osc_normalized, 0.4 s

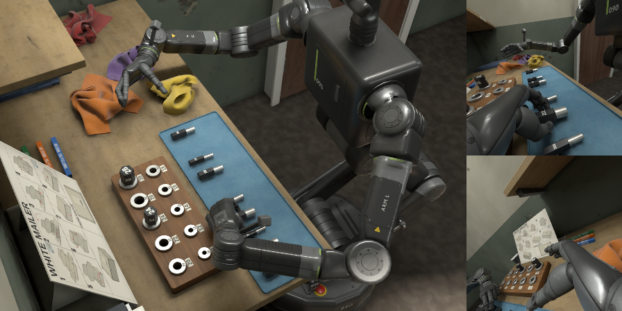R 522 -256 146, -5 97 -23, 99 9 14, 96, tips 15 -12 123, 21 106 124, 4 106 125, -13 107 122, -28 104 102. L 400 149 28, -47 -28 -84, -12 96 -25, 22, tips 15 -27 124, 24 -64 125, 6 -66 125, -10 -40 63, -21 -39 57. Base. Camera 752 881 1227, -27 -59 -76, -92 38 3

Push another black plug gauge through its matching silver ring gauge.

[0.000, 0.000, 0.000, 0.000, 0.000, 0.000, -1.00, 0.000, 0.000, 0.000, 0.000, 0.000, 0.000, 0.000, 0.000, 0.000, 0.000, 0.000, 0.000, 0.000, 0.000, 0.000, 0.166, 0.023, 0.305, 0.080, -0.369, 0.038, 0.84, 0.000, 0.000, 0.000, 0.000, 0.000, 0.000, 0.001, 0.006, -0.002, 0.001, 0.001, -0.026, -0.001, -0.004, -0.016, 0.000, 0.000, 0.000]
